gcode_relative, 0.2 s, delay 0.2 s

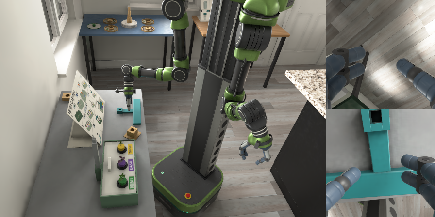R 260 -394 840, 0 0 -100, -63 -77 0, 50, tips 0 -34 145, 12 33 147, -12 33 147. L 281 464 1102, -1 0 -100, -18 98 0, 38, tips 0 29 145, 12 -27 146, -12 -27 146. Base. Camera 1056 655 1916, -56 -52 -64, -72 70 6

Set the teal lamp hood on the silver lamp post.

T1 G91 G1 X-0.8 Y1.1 Z-27.3 A0.0 B0.0 C0.0 S41.6
T1 M100 (thumb) 0.0 3.3 0.1
T1 M100 (index) 0.0 -4.5 -0.1
T1 M100 (middle) 0.0 -5.1 0.3
T2 G91 G1 X0.0 Y0.0 Z0.0 A0.0 B0.0 C0.0 S38.4
